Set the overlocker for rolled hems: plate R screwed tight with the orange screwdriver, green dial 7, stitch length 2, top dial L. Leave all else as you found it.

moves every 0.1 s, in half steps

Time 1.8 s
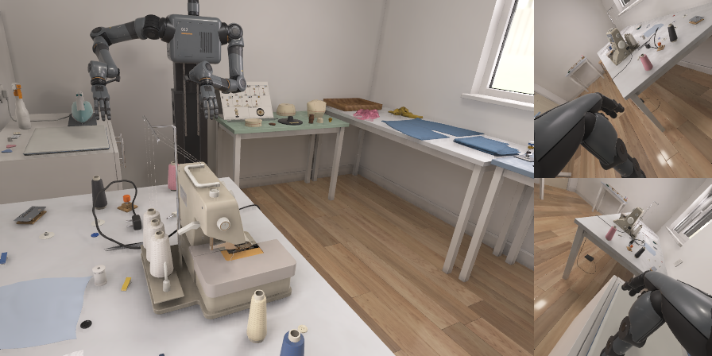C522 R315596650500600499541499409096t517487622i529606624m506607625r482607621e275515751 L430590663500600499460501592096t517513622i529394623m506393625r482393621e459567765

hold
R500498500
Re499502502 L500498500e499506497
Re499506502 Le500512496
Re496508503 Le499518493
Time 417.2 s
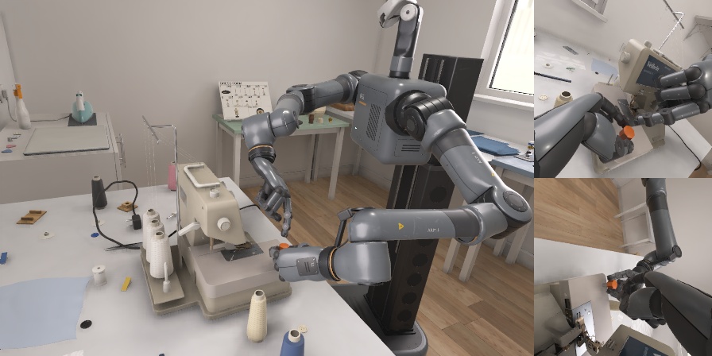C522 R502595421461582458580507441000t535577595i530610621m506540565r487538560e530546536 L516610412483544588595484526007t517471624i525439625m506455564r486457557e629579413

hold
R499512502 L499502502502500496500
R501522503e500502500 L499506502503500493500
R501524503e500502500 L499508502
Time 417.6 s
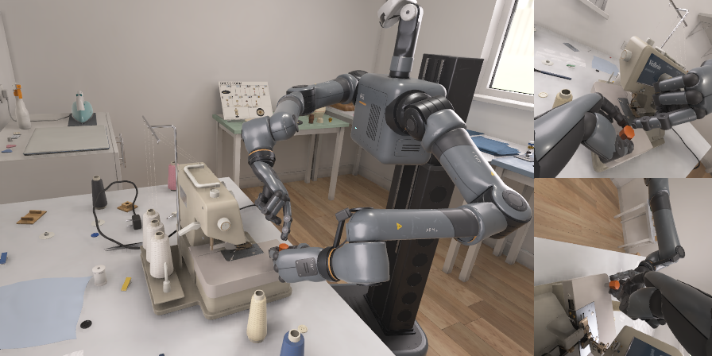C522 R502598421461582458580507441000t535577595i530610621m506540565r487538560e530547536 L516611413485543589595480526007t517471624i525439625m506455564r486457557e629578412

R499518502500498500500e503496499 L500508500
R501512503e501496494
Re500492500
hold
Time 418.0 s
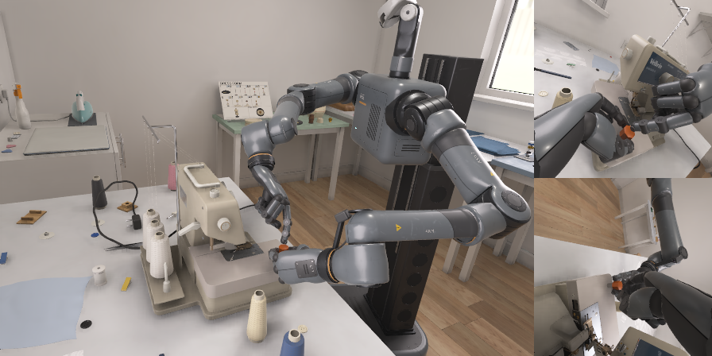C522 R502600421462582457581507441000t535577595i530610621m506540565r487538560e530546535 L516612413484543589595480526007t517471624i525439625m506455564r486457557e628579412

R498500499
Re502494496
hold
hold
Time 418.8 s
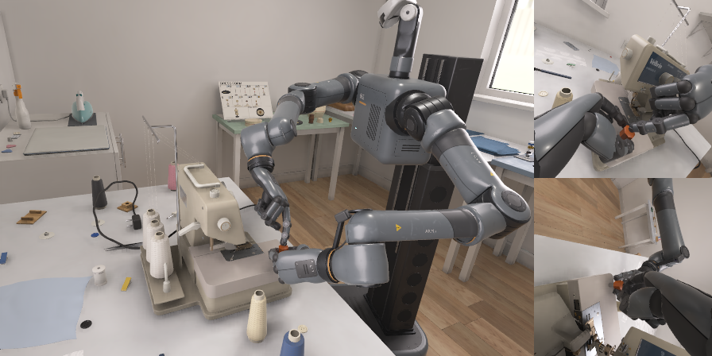C522 R502602421462582457581507441000t535577595i530610621m506540565r487538560e531545535 L516612413484543589595480526007t517471624i525439625m506455564r486457557e628579412

R500510500e503496499 Lt501488497
Re503494499
hold
hold
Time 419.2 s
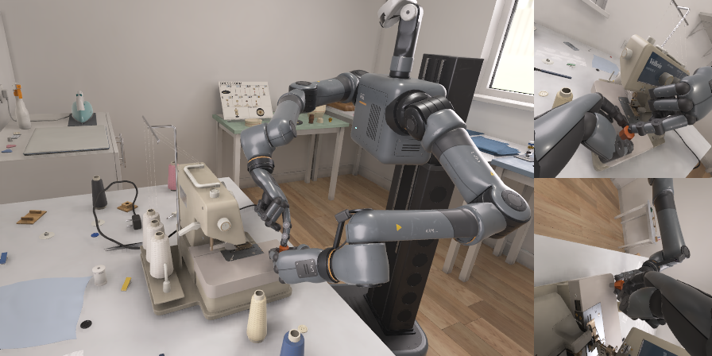C522 R502602421462582457581506441000t535577595i530610620m506540565r487538560e531544534 L516612413484543589595480526007t516471624i525440625m506455564r486457557e628579412

L500502500
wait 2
Lt501494499i499505499
Ri500499501 L500500500t501500500i500501500
R500504500501500503500 Lt500501500i500499500
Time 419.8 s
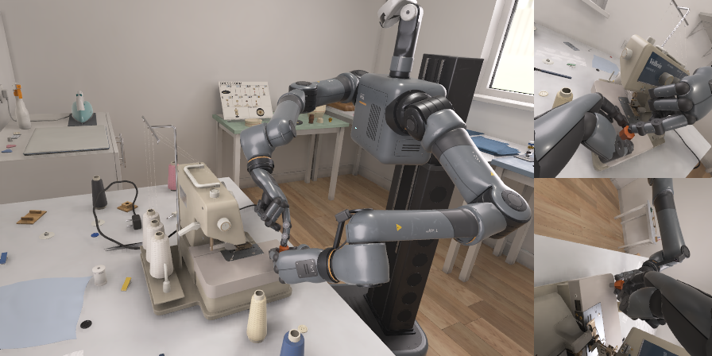C522 R502602421462582457581506441000t535577595i530611620m506540565r487538560e531544534 L516612413484543589595480526008t516472624i525439626m506455564r486457557e628579412

Ri500498501 Lt500502500i500499500
Ri500499500 Lt500502500i500498500
Lt500502500i500497500
Ri500498500 Lt501507500i501491500m500501504r500501504
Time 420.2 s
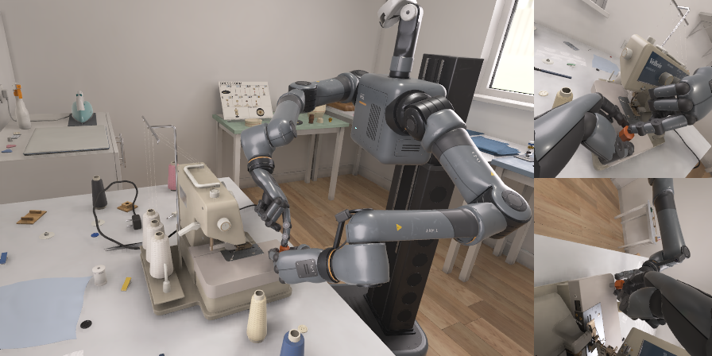C522 R502602421462582457581506441000t535577595i530612620m506540565r487538560e531544535 L516612413485543589595480526012t516474624i525437626m506455564r486457557e628579412

Ri500497501 Lt501506500m500501507r500502506
Lt501504500m500501507r500502507
Ri500497501 Lm500500506r500501505
Ri500497501 Li500499499m500500504r500501504
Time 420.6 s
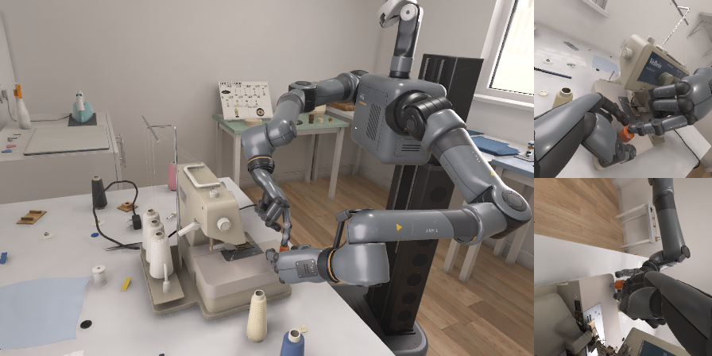C522 R502602421462582457581506441000t535577595i530611620m506540565r487538560e531544535 L516612413484543589595480526020t517479624i526429626m506457571r487459563e628579412

Ri500497501 Lm500500503
Ri500497501
hold
L500500500500496500500
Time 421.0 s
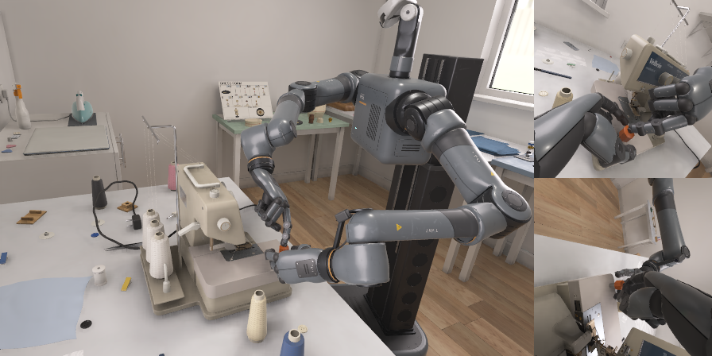C522 R502602421462582457581506441000t535577595i530610620m506540565r487538560e531544535 L516612413484543589595480526021t517480624i526428625m506457574r487460566e628579412

L504498497495478497500
Ri500497502 L506496496490462497500
L507494499490460497500e561462507
L506494501494464499500
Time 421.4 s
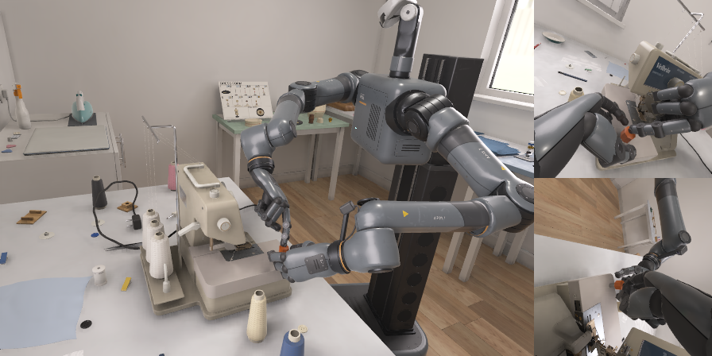C522 R502602421462582457581506441000t535577595i529610621m506540565r487538560e531544535 L516611412467548581586481547021t517480624i526428625m506457574r487460566e638574414

Ri500498501 L504498502496466498500
Ri500497501 L504502500495466497500
L505502503495466497500
Ri500497500 L504498506496466498500
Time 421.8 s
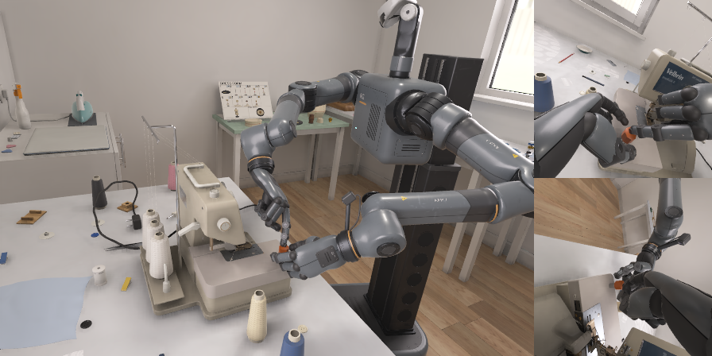C522 R502602421462582457581506441000t535577595i529609621m506540565r487538560e531544535 L517611412449552568572482567021t517480624i526428625m506457574r487460566e646565414

Ri500498500 L504498506500464500500
Ri500499500 L503498504500464500500
L503500504500464500500
L503500504500464500500
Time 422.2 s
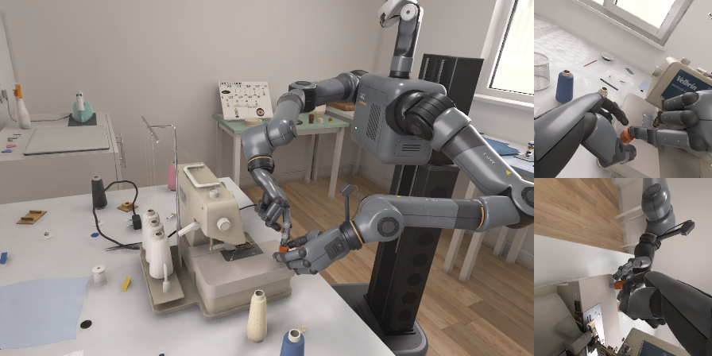C522 R502602421462582457581506441000t535577595i529610621m506540565r487538560e531544535 L517610412433552553552482584021t517480624i526428625m506457574r487460566e651583429

L503500504500464500500
L503500504500464500500
L503502504498464499500e478560578
L500500504498466499500
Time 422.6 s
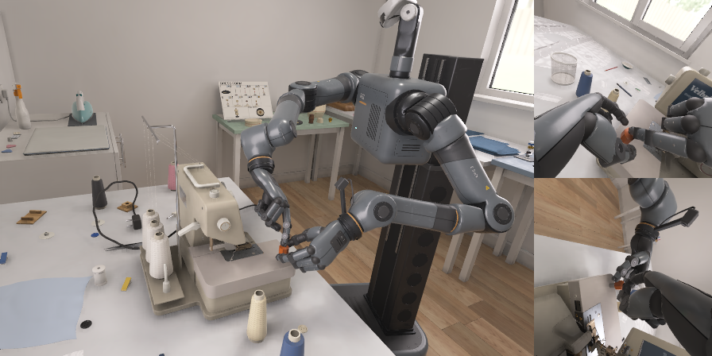C522 R502602421462582457581506441000t535577595i530610621m506540565r487538560e531544535 L518610413421552533528481594021t517480624i526428625m506457574r487460566e647598447

Ri500499501 L500500504500466500500
L502500505500464500500
L502500505498468499500e473528551
Ri500499500 L500500504498472499500e482514523
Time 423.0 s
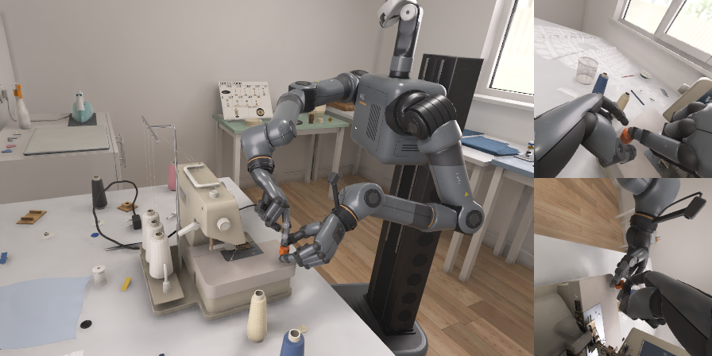C522 R502602421462582457581506441000t535577595i530611621m506540565r487538560e531544535 L518610413416552512503481598021t517480624i526428625m506457574r487460566e641606461

L499500502500484500500
Ri500498500
Ri500497501 L500502500500500500500
Ri500496501
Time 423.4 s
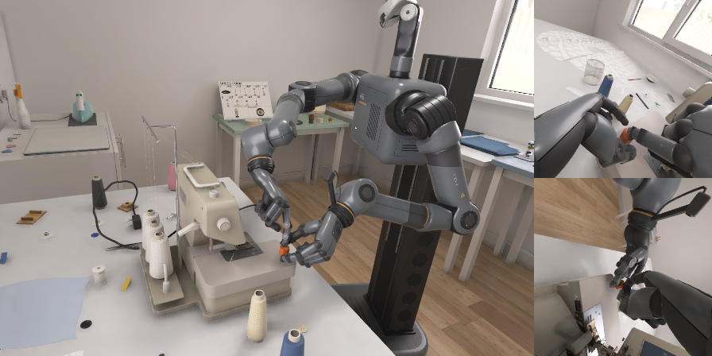C522 R502602421462582457581506441000t535577595i530611620m506540565r487538560e531544535 L518610413415552506496482598021t517480624i526428625m506457574r487460566e639607462

hold
hold
Ri500497501
Ri500496501
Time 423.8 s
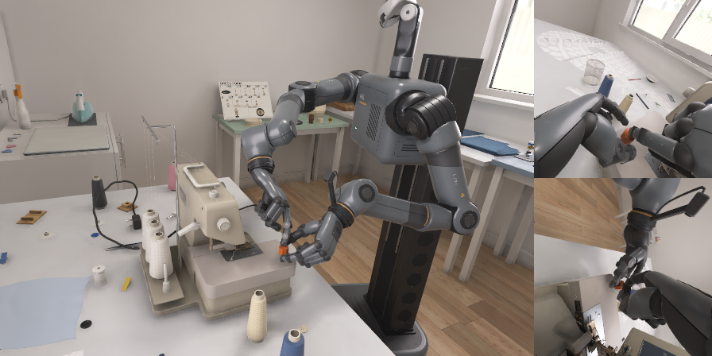C522 R502602421462582457581506441000t535577595i529610620m506540565r487538560e531544535 L518610413415552506496482598021t517480624i526428625m506457574r487460566e640607462

Ri500496502 L499500497
Ri500498501
Ri500498501
hold
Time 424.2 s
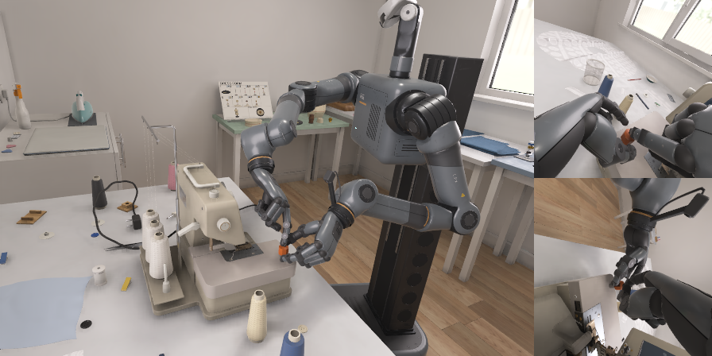C522 R502602421462582457581506441000t535577595i529609621m506540565r487538560e531544535 L518610413415552506496482598021t517480624i526428625m506457574r487460566e639607462

Ri500498501
hold
L499502502500492500500e496502500
Ri500498501 L497502505500480500500e486506502
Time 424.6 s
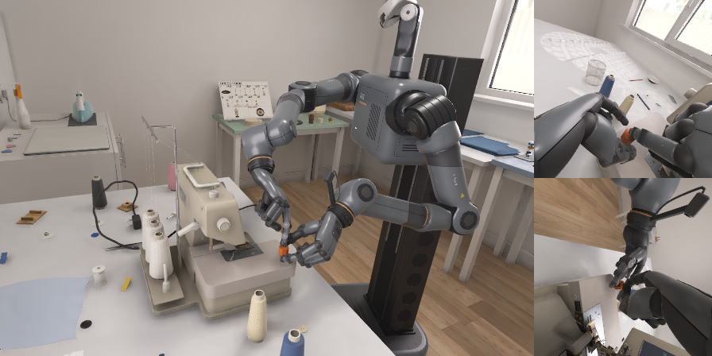C522 R502602421462582457581506441000t535577595i529609621m506540565r487538560e531544535 L518610413415552503492482598021t517480624i526428625m506457574r487460566e639607462

L496500509500472500500e479510503
Ri500499501 L497500507500470500500e475510497
L497500505500470500500e474510490
Ri500499500 L498500504500472500500e474508485
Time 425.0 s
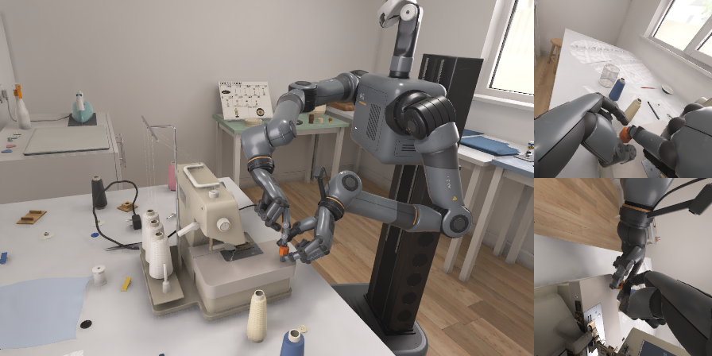C522 R502602421462582457581506441000t535577595i530611621m506540565r487538560e531544535 L518610414416552484471481594021t517480624i526428625m506457574r487460566e634609461

Ri500497501 L499500502500478500500e477506487
Ri500498500 L499500502
hold
hold
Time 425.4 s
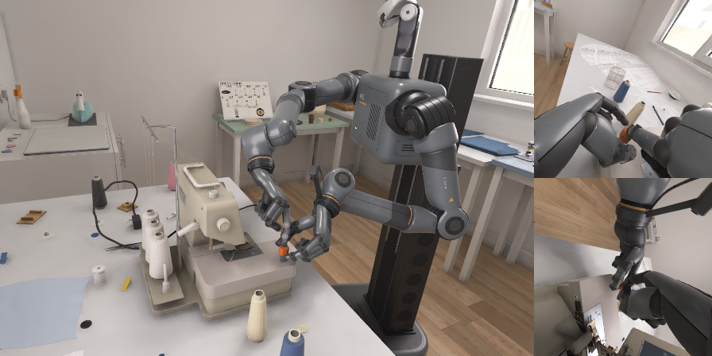C522 R502602421462582457581506441000t535577595i530610620m506540565r487538560e531544535 L518610414417552478464481591021t517480624i526428625m506457574r487460566e631610460

Ri500498501
hold
Ri500497501
hold
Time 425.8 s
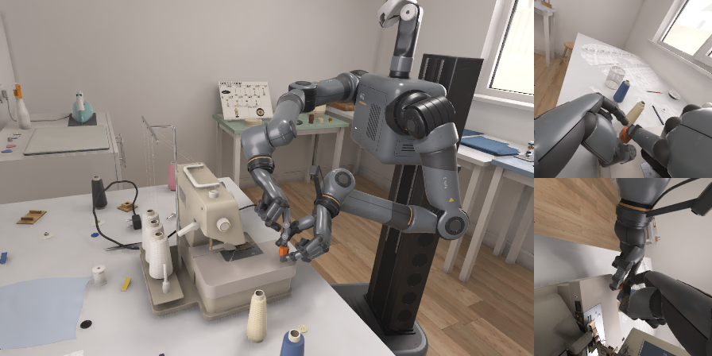C522 R502602421462582457581506441000t535577595i530610620m506540565r487538560e531544535 L518610414417552478464481591021t517480624i526428625m506457574r487460566e631610460

hold
hold
Lt500498500
L501502498t500494500i500504500
hold
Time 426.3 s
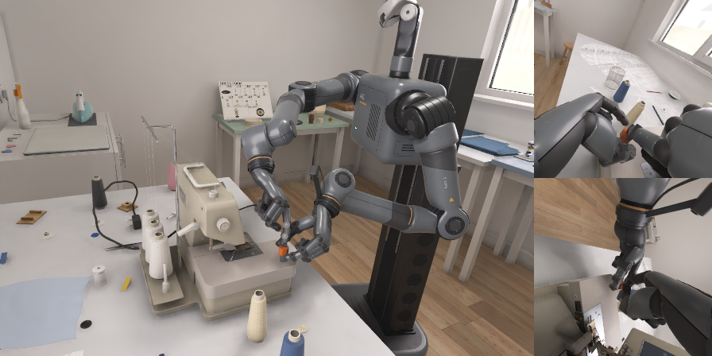C522 R502602421462582457581506441000t535577595i530610621m506540565r487538560e531544535 L518610414417552478464481591018t517478624i526429625m506457574r487460566e631610460

Lt500495500i500504500
Lt500495500i500504500
Lt500500499i500504500
Li500504500
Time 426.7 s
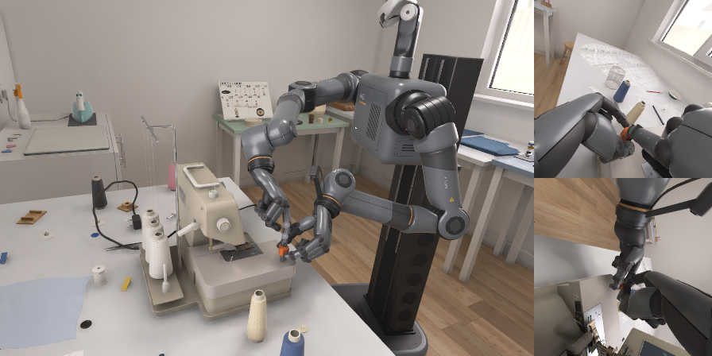C522 R502602421462582457581506441000t535577595i530610620m506540565r487538560e531544535 L518610414417552478464481591011t517473624i525434625m506457574r487460566e632610460

Lt500502500i500504500
Ri500498501 Li500504500
Li500504500
hold
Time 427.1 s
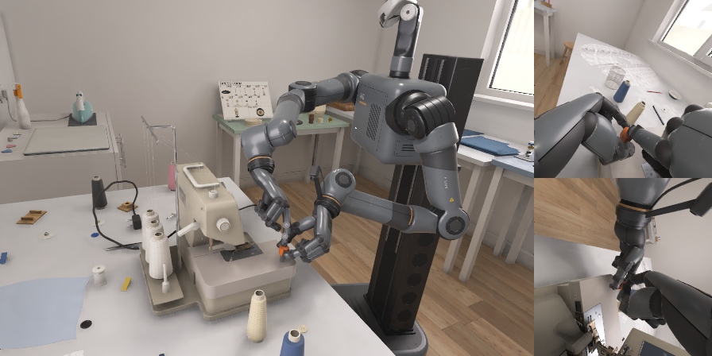C522 R502602421462582457581506441000t535577595i530610621m506540565r487538560e531544535 L518610414417552478464481591011t517475624i525438625m506457574r487460566e632610460

Lt500493499i499505499
Lt501486497i499511496m500500497r500500497
Lt501489497i499509496
R498504499 Lt501489497i499511496m500500497r500500497
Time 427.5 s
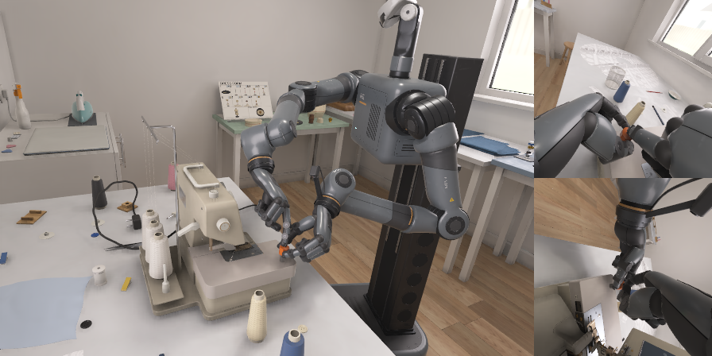C522 R502602421462582457581506441000t535577595i530610621m506540565r487538560e531544535 L518610414417552478464481591007t517472623i525440625m506457572r487460564e632610460

R498498499 Lm500500497r500500497
R497492501 Lt501489497i499512496m500500497r500500497
R499482506 Lt502488497m500500497r500500497
R501470512i500501500 Lm500500497r500500497
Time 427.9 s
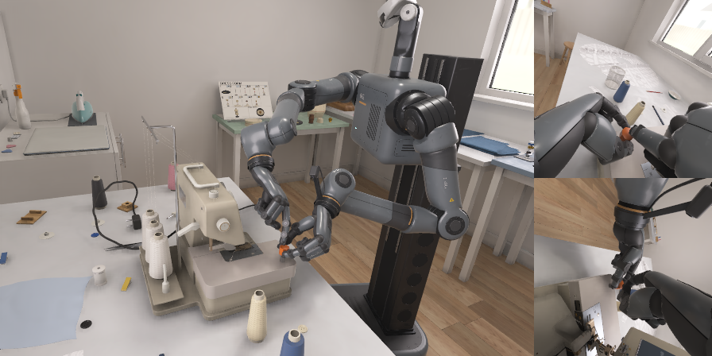C522 R502601422462582457581507441000t535577595i529608621m506540565r487538560e530542536 L518610414417552478464481591007t516472623i525440624m506457569r487460560e632610460

R507454519500502500500 Lt503487497i499512496m500500497
R513444528500504500500i500501499 Lt503486497m500500497r500499498
R511446552507508499500 Li499513495
R501452576512512497500e470426567 Li499514495m500499498r500499499
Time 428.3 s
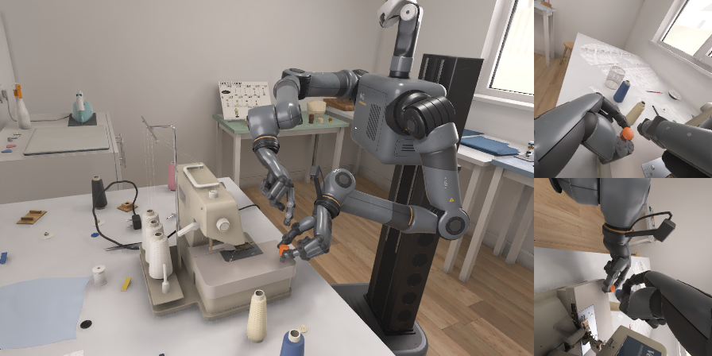C522 R504590428460583460579508439000t535577595i529609621m506540565r487538560e523533545 L518610414417552478464481591007t516472623i525440625m506457565r487459558e632610460

R488464590517518497500i500501500 Lt503485496r500499499
R477474593521522497500 Lm500499499r500499499
R474476594524524496500e495440556 Lt503484496i499515494r500499499
R473476592524524496500e502442552
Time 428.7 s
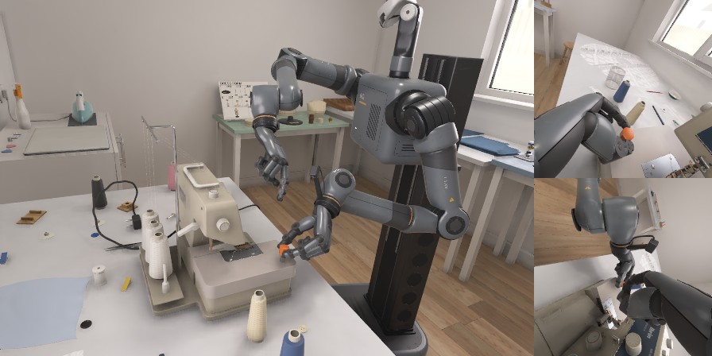C522 R500584449457588478569516429000t535577595i530610621m506540565r487538560e520518559 L518610414417552478464481591008t516472623i525440625m506455564r487458557e632610460

R475474592521524497500e502448550 Lt503483495i499516493
R477474593521522497500e506452552
R478474596521520497500e509456551 Lt503482495
R480474588520520496500e509464546 Li499516494
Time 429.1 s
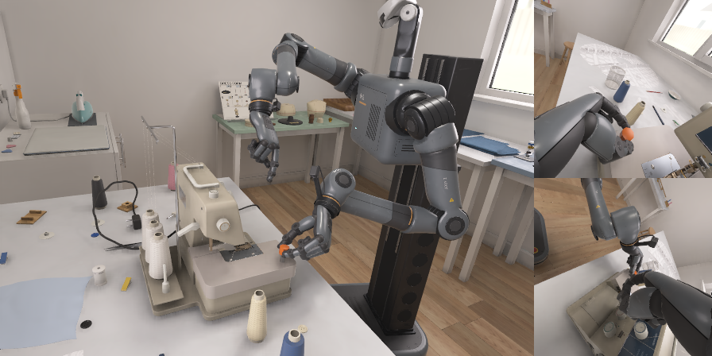C522 R496579467456590496559525423000t535577595i530610621m506540565r487538560e521508571 L518610414417552478464481592007t516472623i525441624m506455564r486458556e632610460

R487482554512512497500e506478529 Lt504481494i499517493
R496494518
Lt504481494i498518492
Lt504480494
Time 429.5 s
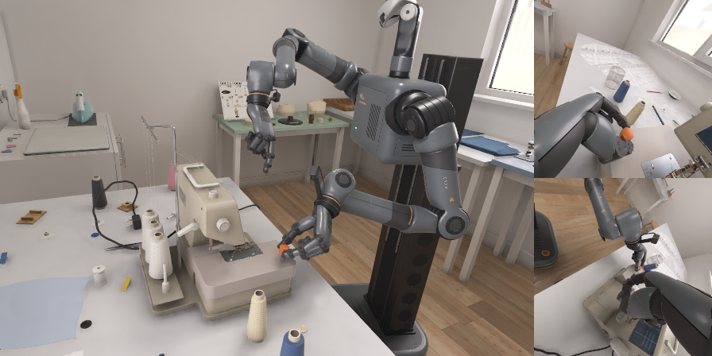C522 R494576477458590506553530421000t535577595i530610621m506540565r487538560e522505575 L518610414417552478464481591007t516471623i525441624m506455564r486458556e632610460

Li498519492
hold
Lt505479493
Lt505478493i498520491
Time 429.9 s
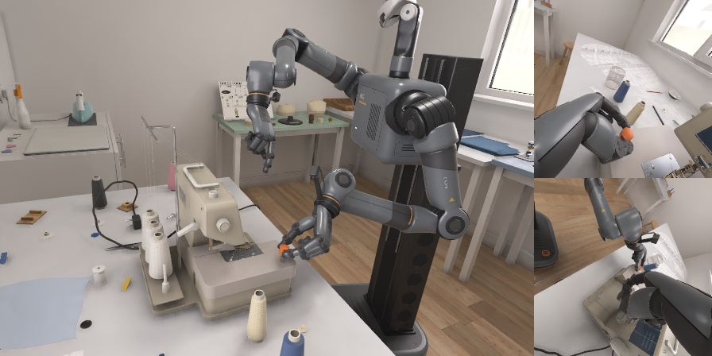C522 R494576477458590506553530421000t535577595i530610621m506540565r487538560e522505574 L518610414417552478464481591007t516471623i525441624m506455564r486458556e632610460

L498500499i498521491
L499492497498506499500t505477493
L499486493499514497500t505477492
R500500500 L502488487499524497500
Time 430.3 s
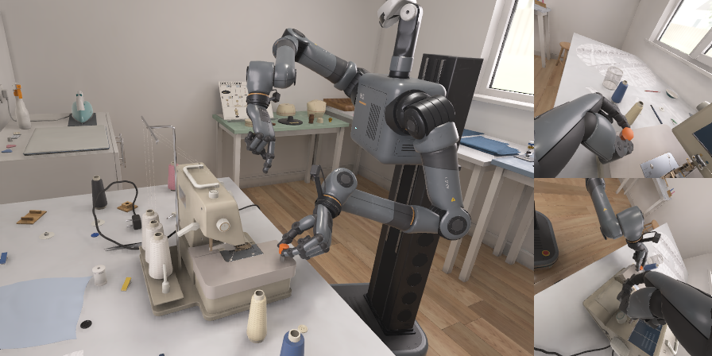C522 R493576476458590506553530421000t535577595i530610621m506540565r487538560e522505574 L517609413417553482468482593007t516471623i525441624m506455564r486458556e633609458

L502494483499530497500
L502498481499534497500e541470456
L502498483499536497500e540464448
L502498483500536496500e537460447
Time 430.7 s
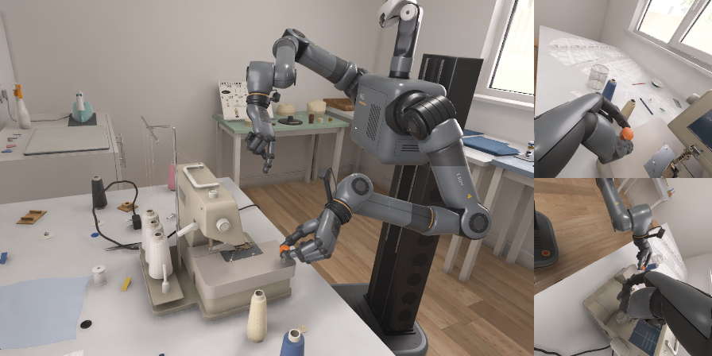C522 R494576476458590506553530421000t535577595i530610621m506540565r487538560e522505574 L518609410416555502491484598007t516471623i525440625m506455564r486458556e641603449

L500498482498536495500e532456447
L500498482497534496500i498522490e529450445
L500498482499534497500e528446442
L500498482500534496500
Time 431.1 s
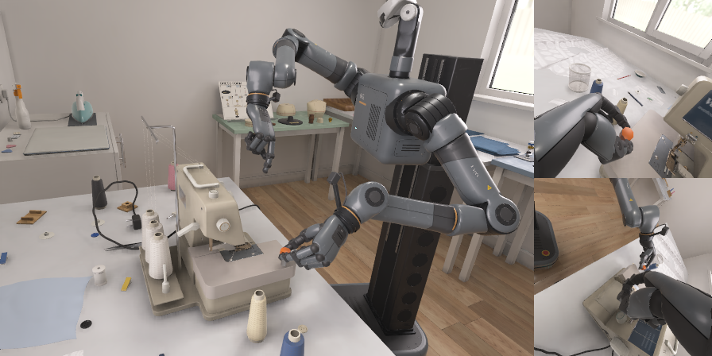C522 R493576476458590506553530421000t535577595i530610621m506540565r487538560e522505574 L518608407421557523517485597007t516471623i525440625m506455564r486458556e647593437

L500498482500534496500
L500498482498534495500
L499498484498536495500
L497498483499536497500e498400430
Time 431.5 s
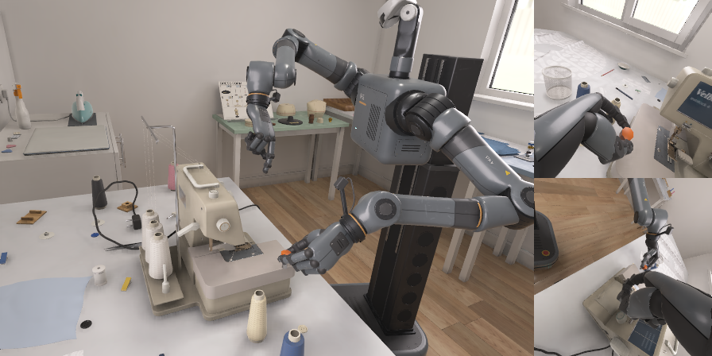C522 R493576476458590506553530421000t535577595i530610621m506540565r487538560e522505574 L518608404432561541541485590007t516471623i525440625m506455564r486458556e650578424

L497498483499534497500
L499498484500532496500
L500500487500528496500t506478493
L498512495499516497500
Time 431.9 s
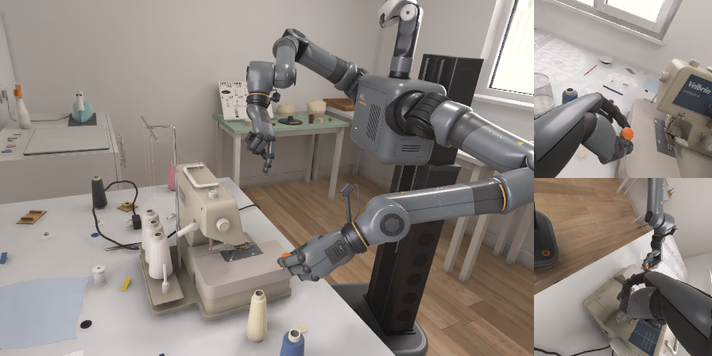C522 R493576476458590506553530421000t535577595i530610621m506540565r487538560e522505574 L518608401445562556561484578007t516471623i525440625m506455564r486458556e646553410

L497524501
L498526504
L501524503
L502514501
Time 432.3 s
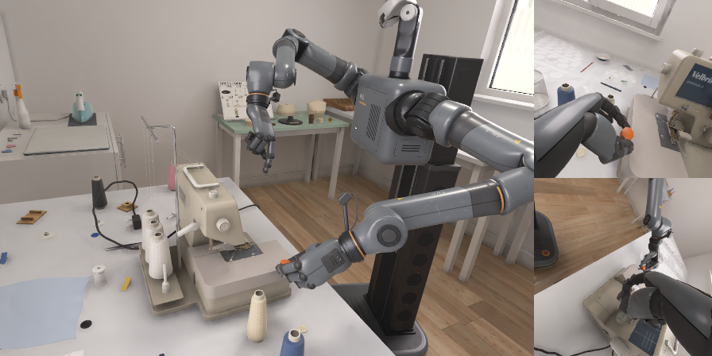C522 R493576476458590506553530421000t535577595i530610621m506540565r487538560e522505574 L517613402447563557562484576007t516471623i525440625m506455564r486458556e644555410

hold
hold
hold
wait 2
L496502498510504507500
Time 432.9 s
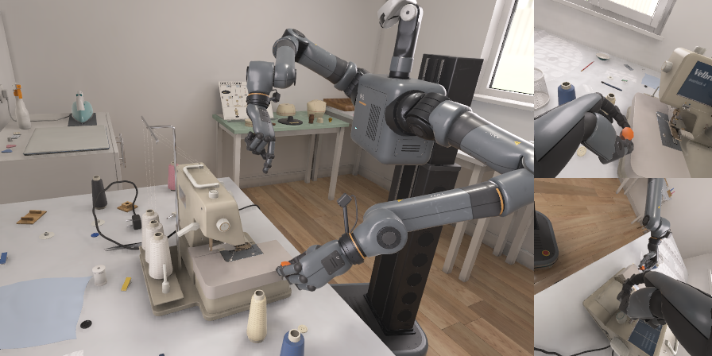C522 R493576476458590506553530421000t535577595i530610621m506540565r487538560e522505574 L517614402446562557563484576007t516471623i525440625m506455564r486458556e644555410

L493504492517508515500e440392460
L493504488517510515500e393340455
L495504497516510512500e387374472
L492502507514508511500
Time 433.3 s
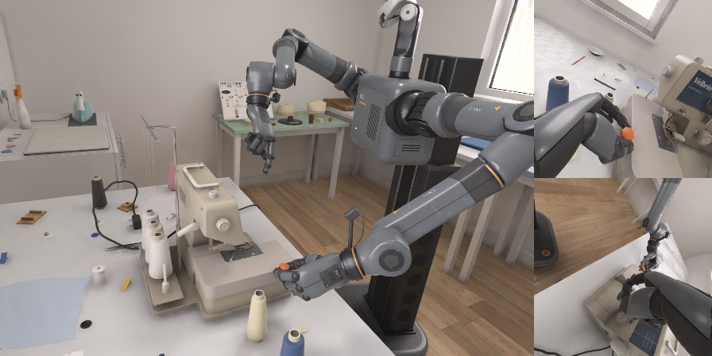C522 R493576476458590506553530421000t535577595i530610621m506540565r487538560e522505574 L516614401445548568570481569007t516471623i525440625m506455564r486458556e626530403

L497498507509506509500e464482496
L500498504505502504500t506477492e492502498
Le509510500
L499500502e513514500
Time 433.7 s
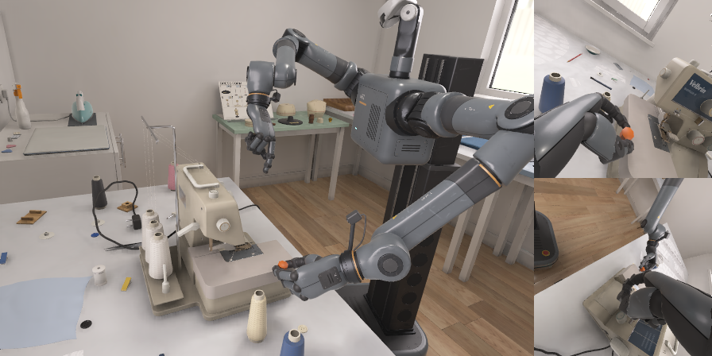C522 R494576476458590506553530421000t535577595i530610621m506540565r487538560e522505574 L516614402445544571571481568007t517471623i525440625m506455564r486458556e622529402

L498500504e509510500
Le509510500
Le509512500
hold
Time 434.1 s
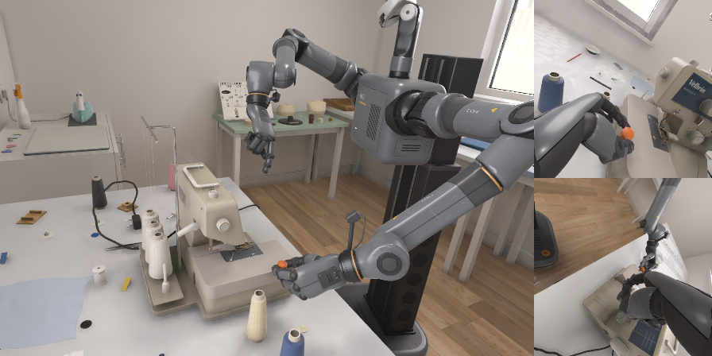C522 R493576476458590506553530421000t535577595i530610621m506540565r487538560e522505574 L515614402445544571571481568007t517471623i525440625m506455564r486458556e625531402

hold
hold
hold
hold
hold
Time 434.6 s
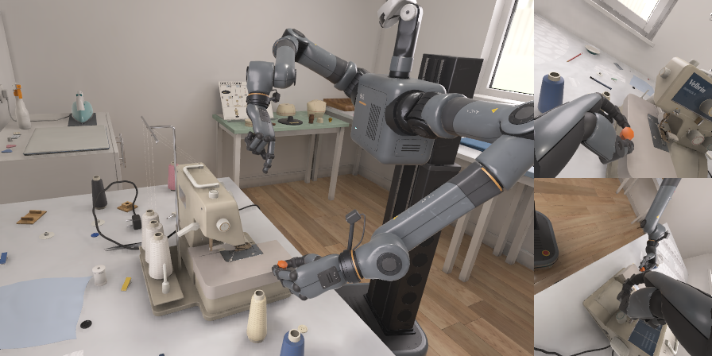C522 R493576476458590506553530421000t535577595i530610621m506540565r487538560e522505574 L515614402445545571571481568007t517471623i525440625m506455564r486458556e625531402

L502498501
hold
hold
hold
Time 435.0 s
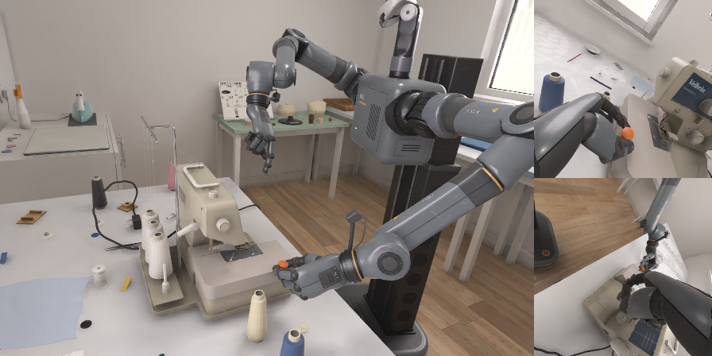C522 R493576476458590506553530421000t535577595i530610621m506540565r487538560e522505574 L516614402445545571571481568007t517471623i525440625m506455564r486458556e625531402

L499500502
L498500504
L498500504
L498500504
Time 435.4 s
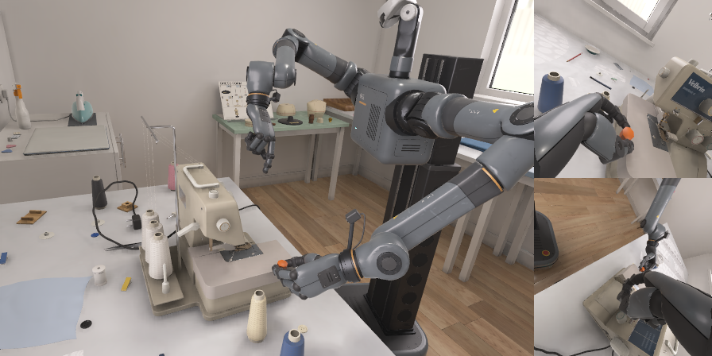C522 R493576476458590506553530421000t535577595i530610621m506540565r487538560e522505574 L515614403445545571571481568007t517471623i525440625m506455564r486458556e625532402

hold
hold
hold
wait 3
L500498504
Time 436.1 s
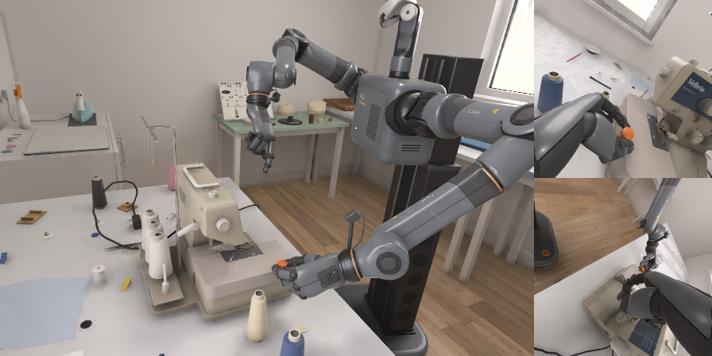C522 R494576476458590506553530421000t535577595i530610621m506540565r487538560e522505574 L515614403445545571571481568007t517471623i525440625m506455564r486458556e625532402

hold
L498500504
hold
hold
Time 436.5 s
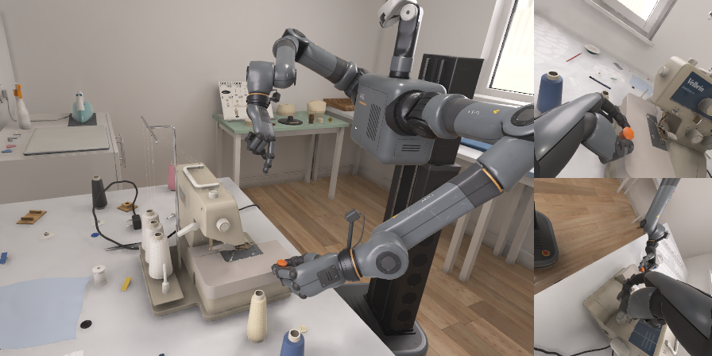C522 R494576476458590506553530421000t535577595i530610621m506540565r487538560e522505574 L515614403445545571571481568007t517471623i525440625m506455564r486458556e626532402

hold
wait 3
L498498504
hold
L498500504
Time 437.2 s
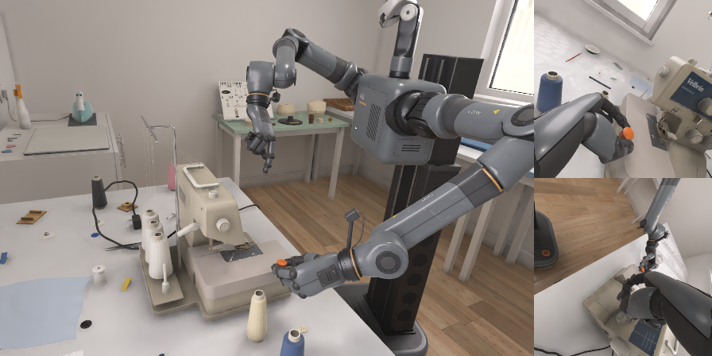C522 R494576476458590506553530421000t535577595i530610621m506540565r487538560e522505574 L515614403445545571571481568007t517471623i525440625m506455564r486458556e626532402

hold
hold
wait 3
L501498498498500499500e506504501
L503496493495500496500e514504502
